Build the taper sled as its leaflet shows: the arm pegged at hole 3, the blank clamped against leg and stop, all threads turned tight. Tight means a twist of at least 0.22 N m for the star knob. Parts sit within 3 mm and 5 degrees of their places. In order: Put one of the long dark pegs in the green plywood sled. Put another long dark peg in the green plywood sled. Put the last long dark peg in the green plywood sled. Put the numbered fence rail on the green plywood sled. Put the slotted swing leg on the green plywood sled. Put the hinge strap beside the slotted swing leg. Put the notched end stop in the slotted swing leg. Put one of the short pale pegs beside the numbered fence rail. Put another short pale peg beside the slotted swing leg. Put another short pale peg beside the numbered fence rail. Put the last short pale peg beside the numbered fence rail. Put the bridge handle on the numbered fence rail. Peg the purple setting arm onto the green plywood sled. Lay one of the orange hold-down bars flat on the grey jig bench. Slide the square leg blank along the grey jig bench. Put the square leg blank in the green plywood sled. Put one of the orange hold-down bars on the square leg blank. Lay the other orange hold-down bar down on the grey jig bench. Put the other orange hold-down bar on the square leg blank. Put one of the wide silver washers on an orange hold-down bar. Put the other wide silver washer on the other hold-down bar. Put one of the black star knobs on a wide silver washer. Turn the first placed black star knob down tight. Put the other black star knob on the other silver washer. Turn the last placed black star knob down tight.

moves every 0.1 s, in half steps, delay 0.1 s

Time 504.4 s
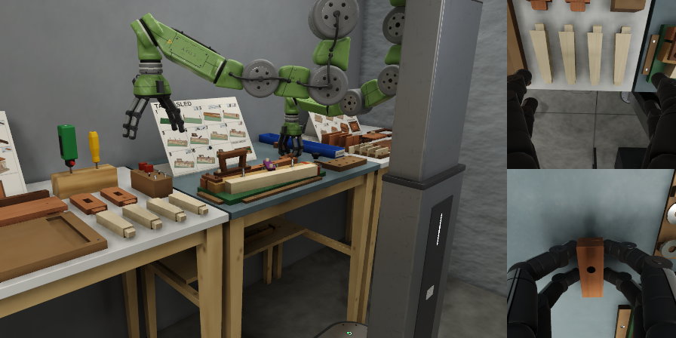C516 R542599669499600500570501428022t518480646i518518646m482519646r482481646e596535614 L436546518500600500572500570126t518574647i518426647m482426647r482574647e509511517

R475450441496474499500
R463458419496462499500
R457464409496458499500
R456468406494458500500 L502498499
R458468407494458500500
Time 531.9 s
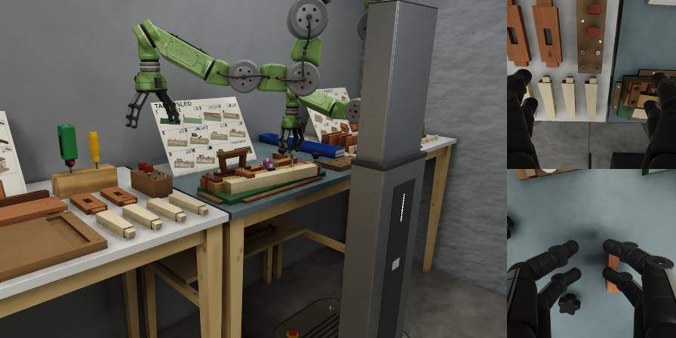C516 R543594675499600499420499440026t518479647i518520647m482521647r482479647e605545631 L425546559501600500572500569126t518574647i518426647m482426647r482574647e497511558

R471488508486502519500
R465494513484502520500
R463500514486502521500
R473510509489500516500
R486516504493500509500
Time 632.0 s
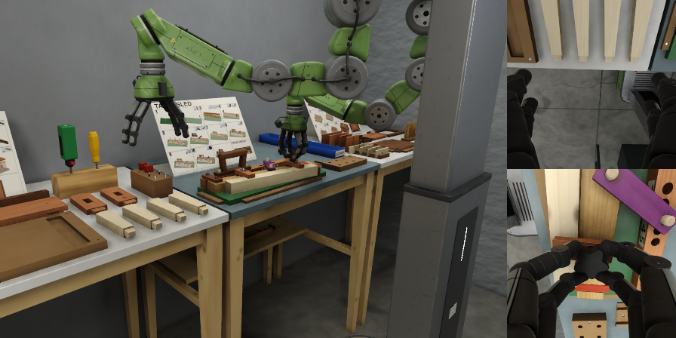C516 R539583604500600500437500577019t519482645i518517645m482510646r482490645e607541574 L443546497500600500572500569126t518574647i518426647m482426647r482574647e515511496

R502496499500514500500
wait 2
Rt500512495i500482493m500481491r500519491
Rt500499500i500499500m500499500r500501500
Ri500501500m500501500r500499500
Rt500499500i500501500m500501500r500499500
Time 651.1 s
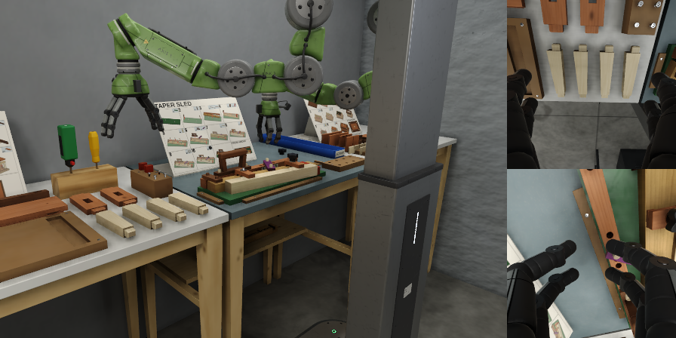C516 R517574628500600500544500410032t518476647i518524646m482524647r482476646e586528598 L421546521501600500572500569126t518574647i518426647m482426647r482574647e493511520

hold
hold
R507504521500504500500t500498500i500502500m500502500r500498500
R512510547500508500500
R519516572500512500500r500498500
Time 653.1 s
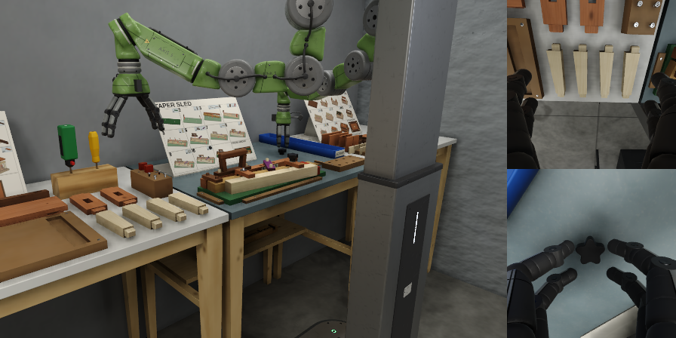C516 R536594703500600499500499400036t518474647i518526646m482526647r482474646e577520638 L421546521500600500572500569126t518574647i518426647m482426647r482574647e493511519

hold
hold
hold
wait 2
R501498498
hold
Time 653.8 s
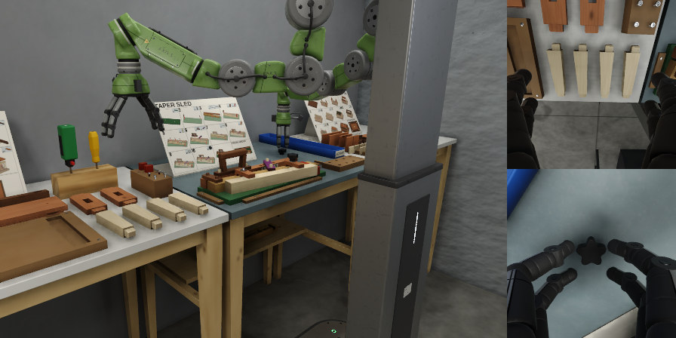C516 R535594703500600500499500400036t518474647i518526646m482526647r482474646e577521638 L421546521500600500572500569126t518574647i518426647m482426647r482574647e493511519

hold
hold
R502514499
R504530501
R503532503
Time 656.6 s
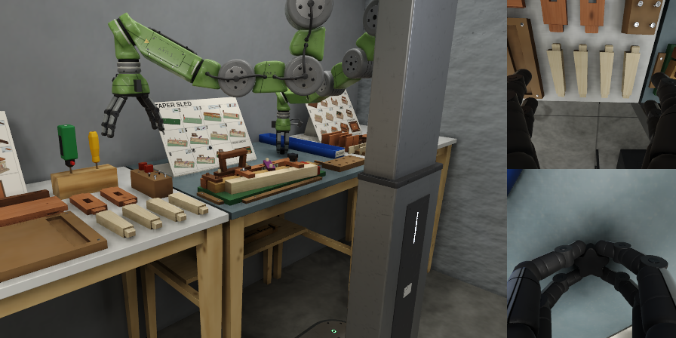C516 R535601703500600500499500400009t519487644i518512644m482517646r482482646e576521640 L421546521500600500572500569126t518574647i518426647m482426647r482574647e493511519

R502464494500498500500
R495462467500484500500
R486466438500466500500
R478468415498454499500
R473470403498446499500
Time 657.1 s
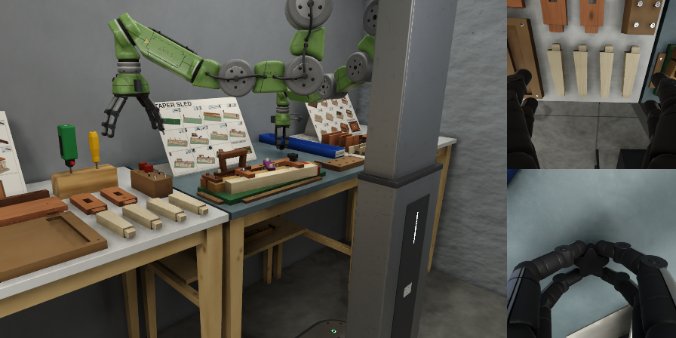C516 R534594697500600501512501401009t519487644i518512644m482517646r482482646e578524633 L421546521500600500572500569126t518574647i518426647m482426647r482574647e493511519

R473474399498444499500
R475474399498444499500
R475474399498442499500
R475474399498442499500
R475474399498444499500
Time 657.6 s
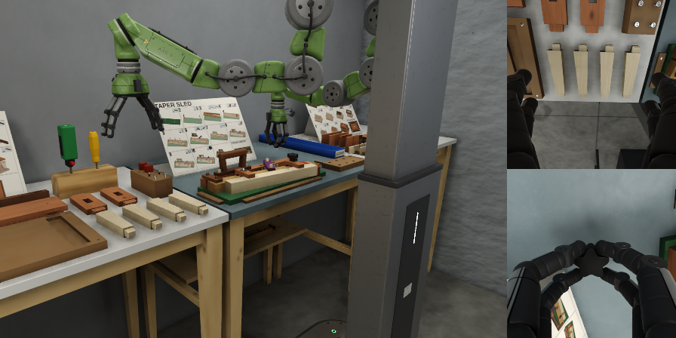C516 R526586670500600501560501420009t519487644i518512644m482517646r482482646e581528615 L421546521500600500572500569126t518574647i518426647m482426647r482574647e493511520

R473472399498444499500
R474472401498442499500
R474472401498442499500
R475472399498444499500
R475472399498444499500
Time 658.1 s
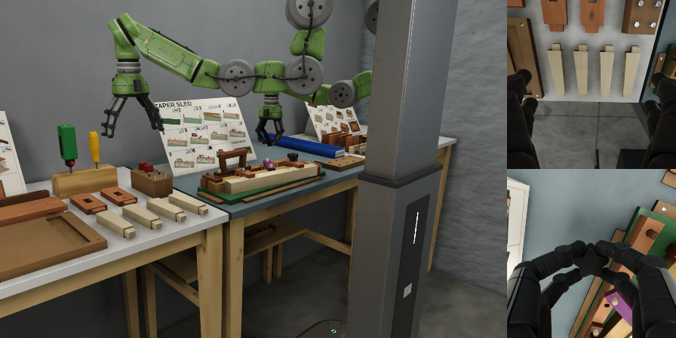C516 R519579646500600501590501457009t519487644i518512644m482517646r482482646e584527603 L421546521500600500572500569126t518574647i518426647m482426647r482574647e493511520

R475472399496442499500
R474472401498444499500
R474472401498444499500
R474472401498444499500
R474472401498444499500
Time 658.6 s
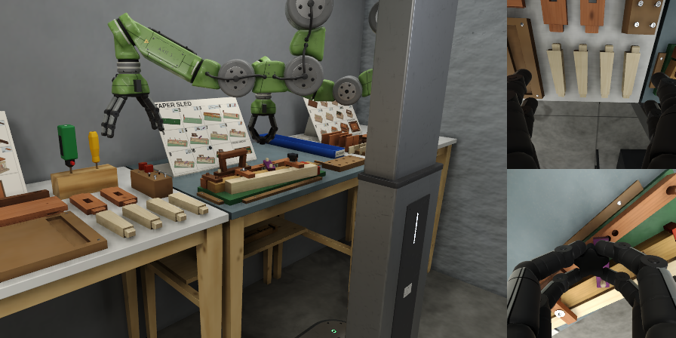C516 R511571618500600501600500508009t519487644i518512644m482517646r482482646e583523595 L421546521500600500572500569126t518574647i518426647m482426647r482574647e493511520

R476472402498444499500
R476470402498444501500i500494497
R476470402498446501500
R475478404498446499500
R478492409498448499500
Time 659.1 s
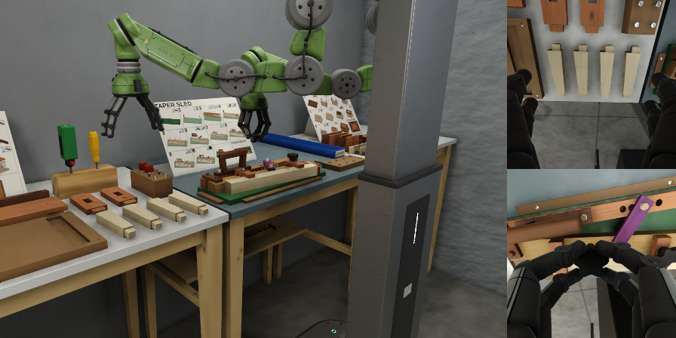C516 R503563591500600501581500558009t519487644i518512644m482517646r482482646e578517588 L421546521500600500572500569126t518574647i518426647m482426647r482574647e493511520

R483518429498460501500
R488544449498472501500
R496560472499484502500
R501562490499494502500
R504554501
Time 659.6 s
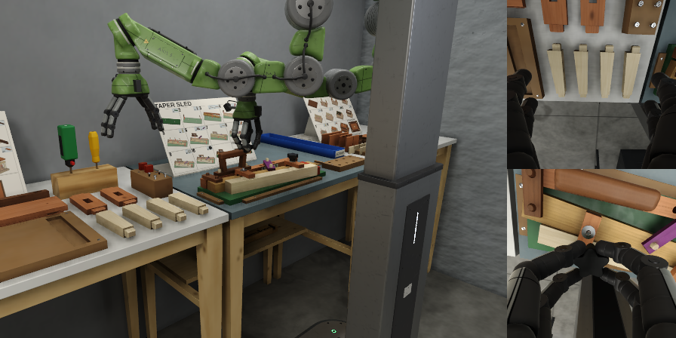C516 R498568571501600500553499585009t519487644i518512644m482517646r482482646e573519582 L421546520500600500572500569126t518574647i518426647m482426647r482574647e493511520

R503542503
R502524501
Re504492501
R504498501499500502500
R504498501i500495498
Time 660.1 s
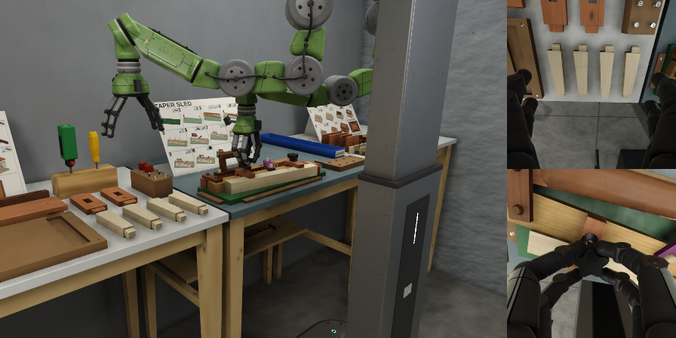C516 R498579571501600500552499585009t519487644i518512644m482517646r482482646e574523582 L421546521500600500572500569126t518574647i518426647m482426647r482574647e493511520

hold
R499500502
R495500505
R493500504
R493500504t500503499
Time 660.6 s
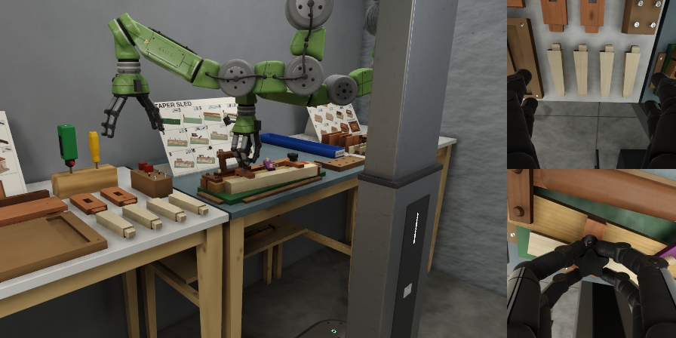C516 R497580571500600500552500585009t519487644i518512644m482517646r482482646e573523582 L421546521500600500572500569126t518574647i518426647m482426647r482574647e493511520

R495500503
R499502502
R502504501
R502508499
R502510499
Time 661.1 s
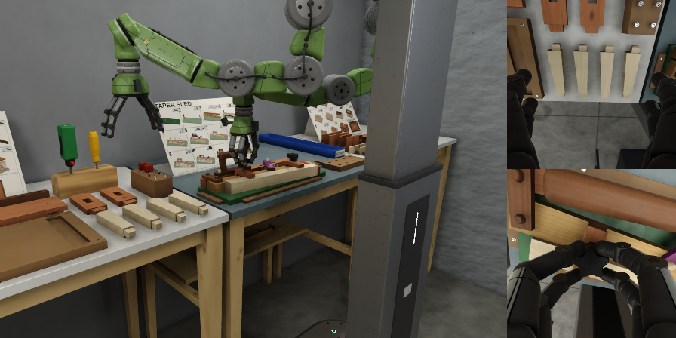C516 R495581572500600500552500585009t519487645i518512644m482517646r482482646e572523582 L421546521500600500572500569126t518574647i518426647m482426647r482574647e493511520

R504508501
R504504501
Rm500488495
hold
hold
R502500499499546502500t499506498i500492497m500486495r500516494
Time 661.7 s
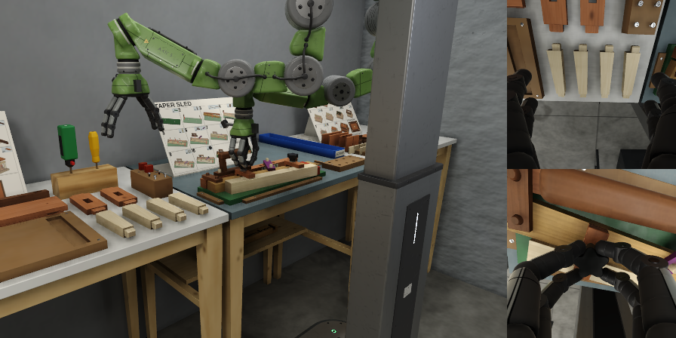C516 R495582572500600500552500585009t519487645i518512644m482517645r482482645e572523582 L421546521500600500572500569126t518574647i518426647m482426647r482574647e493511520

R502500499499592502500t499507497i500491496m500484494r500518493
R504500499500608500500i500490496
R504500499500610500500t500507497m500483493
R502500499500610500500e496506499
R502500499500608500500
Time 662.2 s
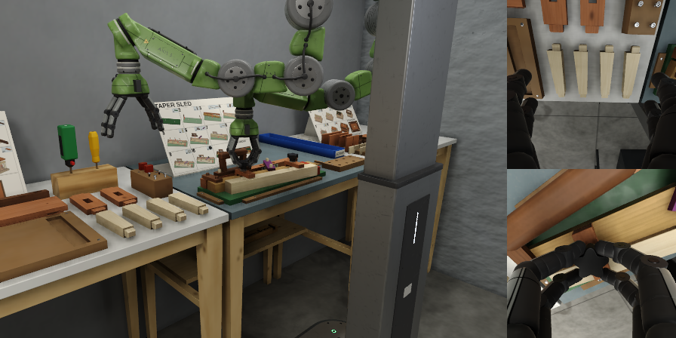C516 R495582571499600499599501516008t518487645i518511644m482517645r482482645e572526583 L421546521500600500572500569126t518574647i518426647m482426647r482574647e493511520

R504500499502608501500
R502500499501610498500
R502500499501610498500
R502500499500610500500
R502500499500608500500
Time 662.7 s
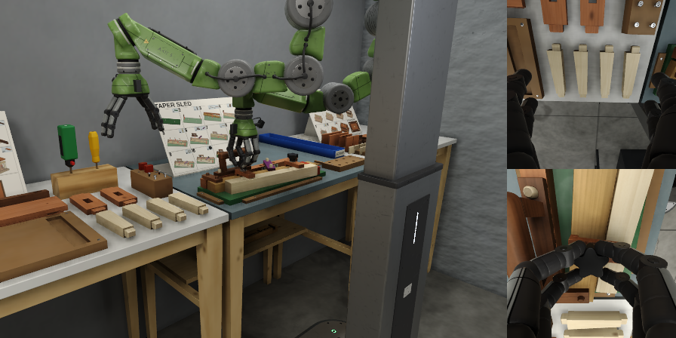C516 R495582571500600500563500423008t519487645i518511644m482516645r482482645e571529582 L421546521500600500572500569126t518574647i518426647m482426647r482574647e493511520

R502500499500608500500
R502500499500610500500
R502500499500610500500
R502500499500610500500
R502500499498608499500
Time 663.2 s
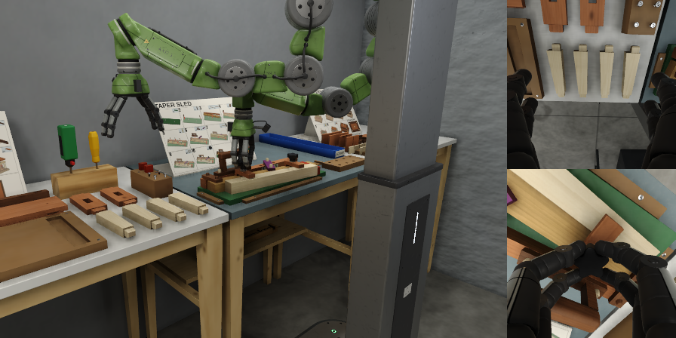C516 R494582572500600501466501406008t519487645i518511644m482516645r482482645e570532582 L421546521500600500572500569126t518574647i518426647m482426647r482574647e493511520

R502500499498608499500
R502500499500610500500
R502500499500610500500
R502500499498608499500m500484494
R502500499498608499500
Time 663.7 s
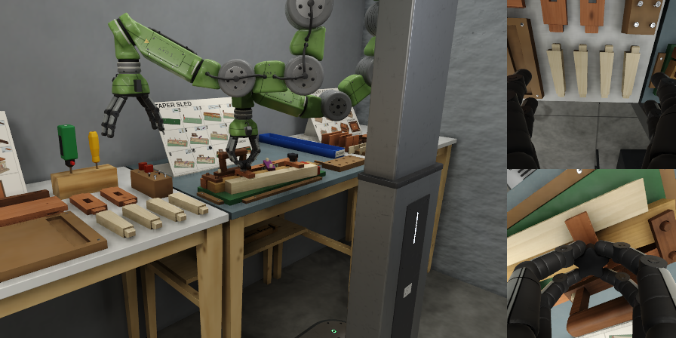C516 R495583572500600501402500482008t519487645i518511644m482516645r482482645e570535582 L421546521500600500572500569126t518574647i518426647m482426647r482574647e493511520

R502500499500602500500
R502500499499564502500
R502500499499522502500
hold
hold
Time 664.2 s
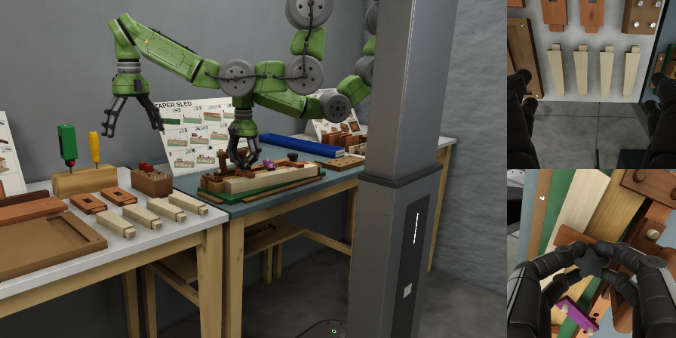C516 R495583572500600500409500541008t519487645i518511644m482517645r482482645e569537582 L421546521500600500572500569126t518574647i518426647m482426647r482574647e493511520

R502498501500500500500
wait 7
Rm500485495
Rt500504498i500496498m500493498r500508497
Rt500499500i500500501m500499500r500500501
Ri500501500m500501500r500499500
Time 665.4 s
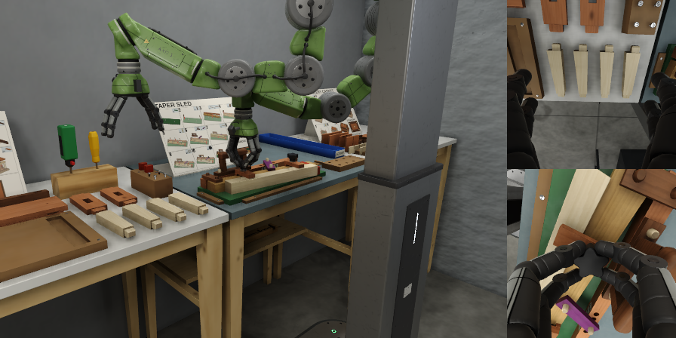C516 R495583572500600500409500541008t519487645i518511644m482517646r482482645e569537582 L421546521500600500572500569126t518574647i518426647m482426647r482574647e493511520

Rt500498500i500502500m500502500r500499500
Rt500498500i500503500m500502500r500499500
Rt500497500i500504500m500503500r500497500
Rt500497500i500504500m500503500
Rt500497500i500504500
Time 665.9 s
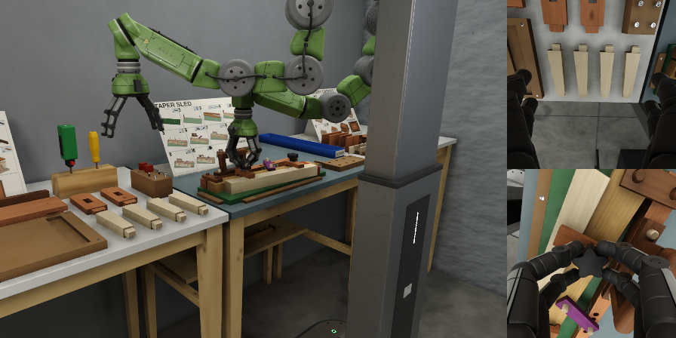C516 R495582572500600500409500541013t519484645i518513644m482519646r482479646e569537582 L421546521500600500572500569126t518574647i518426647m482426647r482574647e493511520

hold
Rt499500500i500501500r500502500
R504486499500490500500t500501500i500499500
R505466497500476500500i500499500
R503466497500450500500
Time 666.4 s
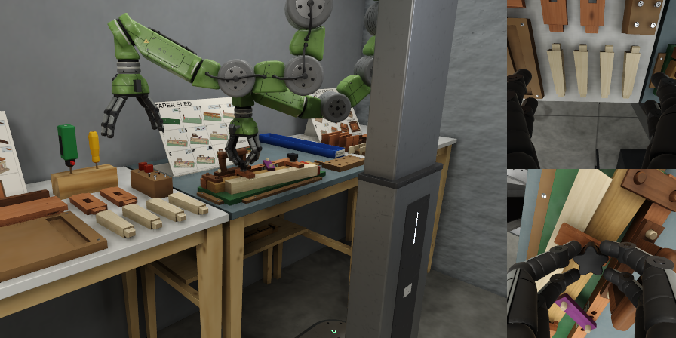C516 R495581572500600500407500538019t518482645i518517644m482522646r482478646e569536582 L421546521500600500572500569126t518574647i518426647m482426647r482574647e493511520

R502484499500416500500t500499501i500502501m500499500
R504496501500396500500t500497501i500504502m500500501r500499500
R502498501500392500500t500496501i500505502m500501500
R502498501500392500500t500496501i500505502r500498501
R502500499500392500500m500501500
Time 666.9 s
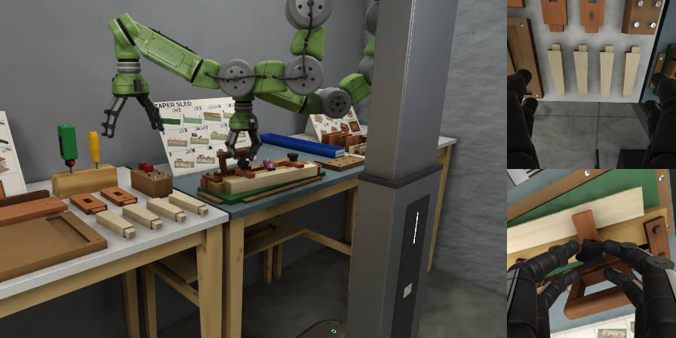C516 R495577572500600500412500453025t519479646i518520646m482522646r482478646e569533582 L421546521500600500572500569126t518574647i518426647m482426647r482574647e493511520

R502498499500390500500
R504498499500390500500
R504498501500392500500
R502498501500392500500
R502500499500392500500
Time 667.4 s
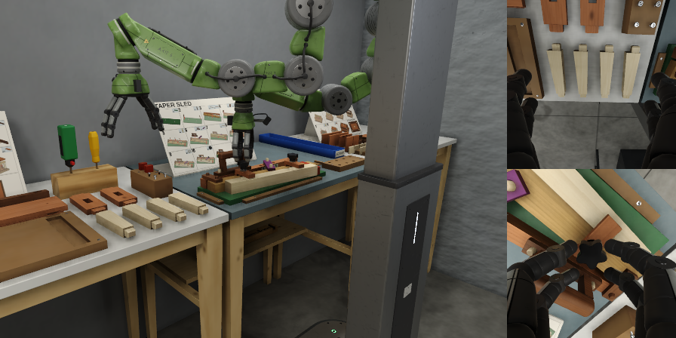C516 R495577572500600500496500400029t519477646i518522647m482523646r482477647e570530582 L421546521500600500572500569126t518574647i518426647m482426647r482574647e493511520

R502498501500392500500
R504498501500392500500
R504498501499392502500
R504498499499392502500
R504500499500392500500
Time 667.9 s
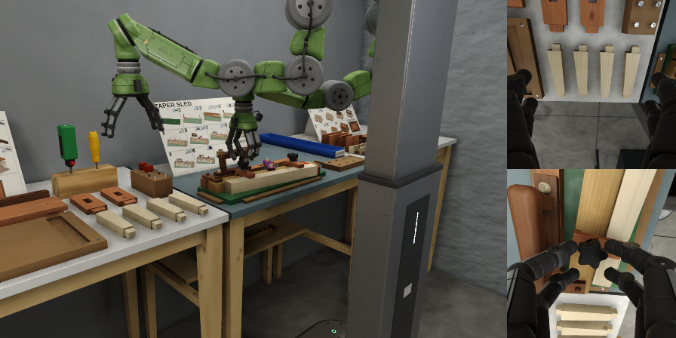C516 R495577572500600500584500445029t519477646i518522647m482523646r482477647e571527582 L421546521500600500572500569126t518574647i518426647m482426647r482574647e493511520

R502500501500392500500
R502498501500392500500
R502498499500390500500
R504498499500392500500
R504498501499392502500
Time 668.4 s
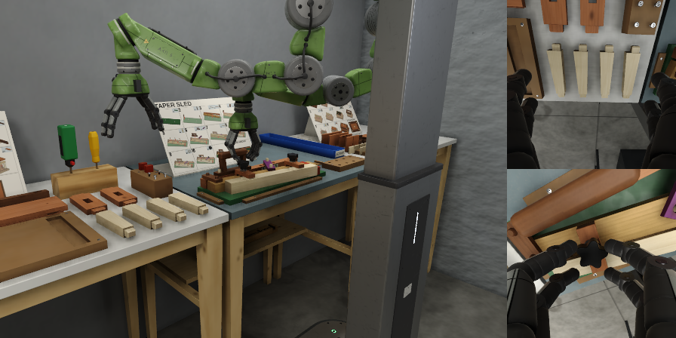C516 R495577572501600500589500545029t519477646i518522647m482523646r482477647e571523582 L421546521500600500572500569126t518574647i518426647m482426647r482574647e493511520

R504498501499392502500
R504500501500392500500
R502498499500392500500
R502498499500390500500
R502498501500392500500
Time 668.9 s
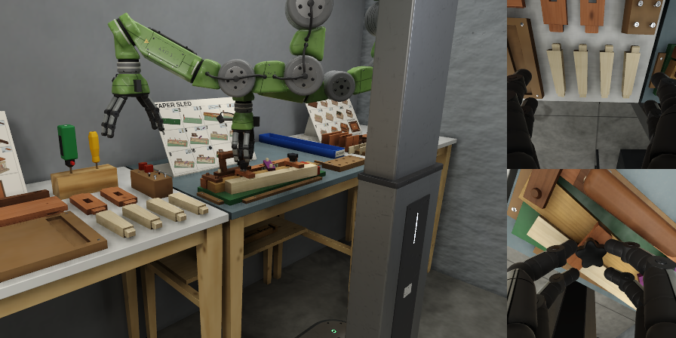C516 R495577572500600500508500600029t519477646i518522647m482523646r482477647e571519582 L421546521500600500572500569126t518574647i518426647m482426647r482574647e493511520

R502510501499410502500
R504526499498440499500
R504526501500468500500
R502512501
hold
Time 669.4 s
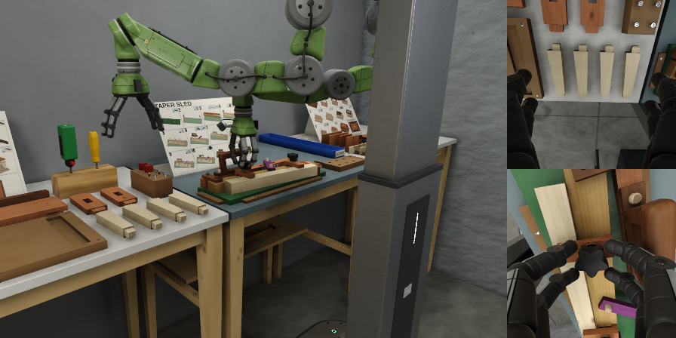C516 R495582572500600500449500586029t519477646i518522647m482523646r482477647e571518582 L421546521500600500572500569126t518574647i518426647m482426647r482574647e493511520

R504498501500500500500
hold
Ri500499500r500501500
Rt500506500i500494500m500494500r500506500
Rt500511500i500493500m500489500r500511500
R502500499t500504499i500494498m500494499r500506498
Rt500506497i500488495m500491496r500510496
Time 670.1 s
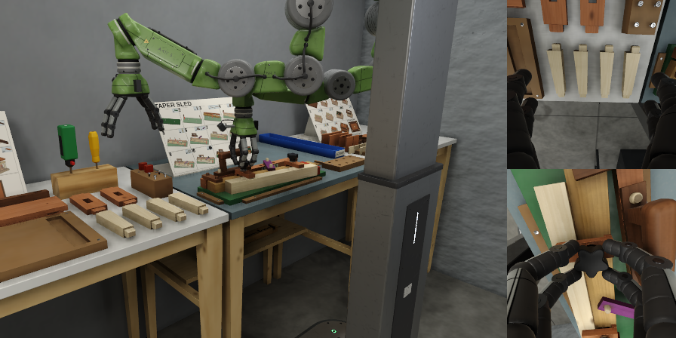C516 R495582572500600500449500586023t519481647i518520647m482518647r482482647e571518582 L421546521500600500572500569126t518574647i518426647m482426647r482574647e493511520

Rt500510495i500481492m500488494r500513494
Rt500508497i500486495m500493497r500507497
R504498501500528500500m500497499r500504498
R504496499500570500500
R504498499500598500500
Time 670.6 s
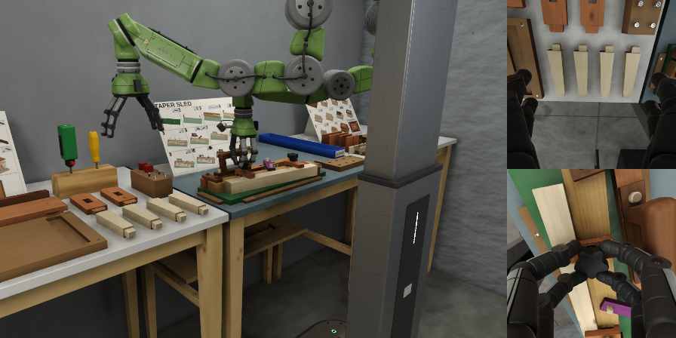C516 R495582572501600500457500590020t519482646i518518646m482512644r482488644e571519582 L421546521500600500572500569126t518574647i518426647m482426647r482574647e493511520

R504498499500604500500t500509496i500485494m500495498r500506498
R504498499500606500500t500511495i500483493m500493497r500507497
R504498499500606500500t499512495i500481492m500491496r500509496
R504496499502606501500
R504496499502606501500m500492497
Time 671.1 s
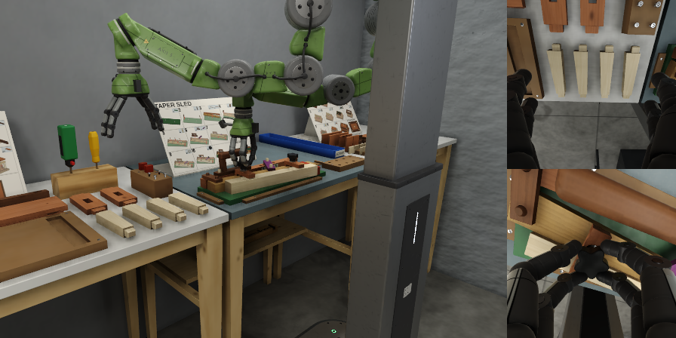C516 R495582572500600499550500587019t519482646i518517646m482512644r482488644e571523583 L421546521500600500572500569126t518574647i518426647m482426647r482574647e493511520

R502496499500604500500t500512495
R502496499500606500500
R502496499499606502500
R502498499499604502500
R502496499500604500500
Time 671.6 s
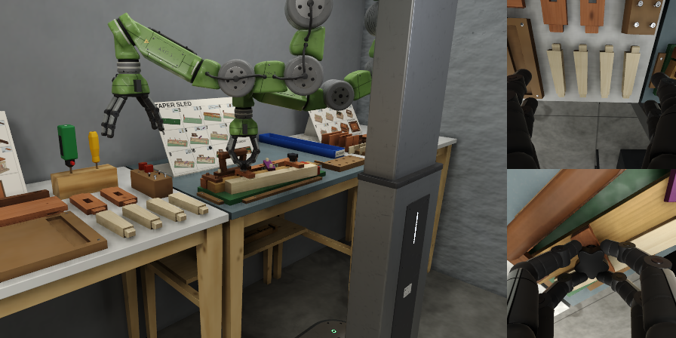C516 R495582572500600500600500504019t519482646i518517646m482512644r482488644e571527582 L421546521500600500572500569126t518574647i518426647m482426647r482574647e493511520

R502496499501606498500
R502498499500606500500
R502496499500606500500
R502496499500606500500r500508497
R502496499500604500500
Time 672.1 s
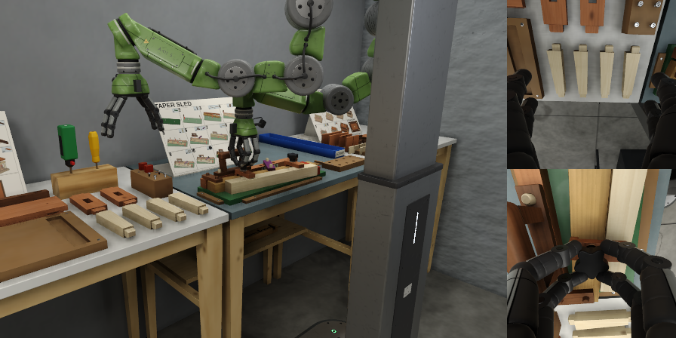C516 R495582572500600500557500418019t519482646i518517646m482512644r482488644e571531582 L421546521500600500572500569126t518574647i518426647m482426647r482574647e493511520

R502496499500604500500
R502496499500606500500
R502496501500606500500
R502496501500606500500
R502498501500606500500
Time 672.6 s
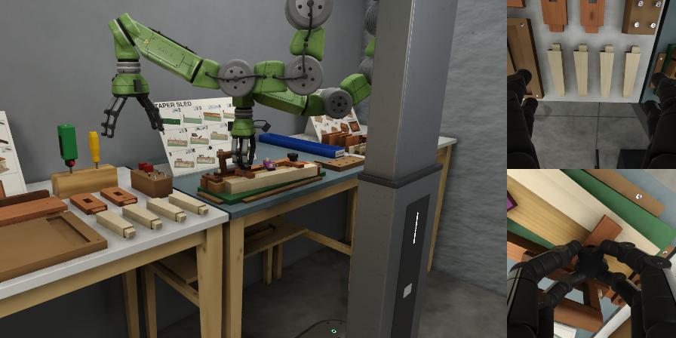C516 R495582572500600500462500407019t519482646i518517646m482512644r482488644e570534582 L421546521500600500572500569126t518574647i518426647m482426647r482574647e493511520

R502496501500606500500i500481492m500493498
R502496501500604500500
R502498501500606500500
R504498501500606500500
R504496501500604500500
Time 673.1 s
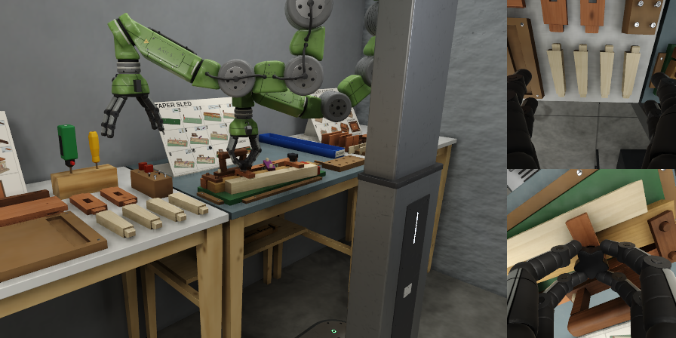C516 R495582571500600500404500473019t519482646i518517646m482512644r482488644e570536582 L421546521500600500572500569126t518574647i518426647m482426647r482574647e493511520

R504496499500576500500
R504498499500534500500t500513495r500507498
Rt500511496i500484493m500496499r500504499
Rt500509497i500487495m500499500r500501500
Rt500508497
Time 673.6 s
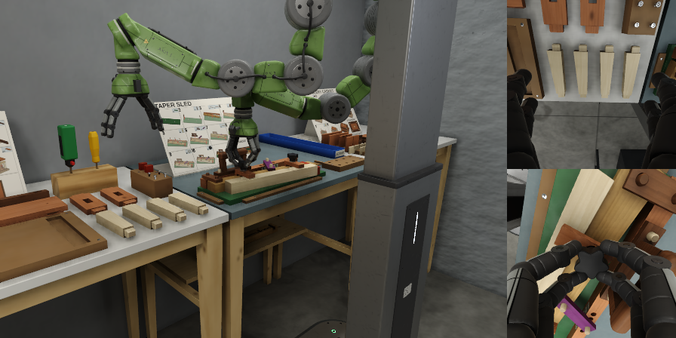C516 R495582572500600500407500537019t519482646i518517646m482512644r482488644e569537582 L421546521500600500572500569126t518574647i518426647m482426647r482574647e493511520

Rt500504499i500493498m500499500r500501500
Rt500500499i500499500m500499500r500501500
Rt500499500i500501500m500501500r500499500
Rt500499500i500501500m500502500r500498500
Rt500498500i500501500m500502500r500497500
Rt500497500i500502500m500503500r500497500
R502498501t500498500i500502499r500496500
Rt500501500m500503500
Rt500501500
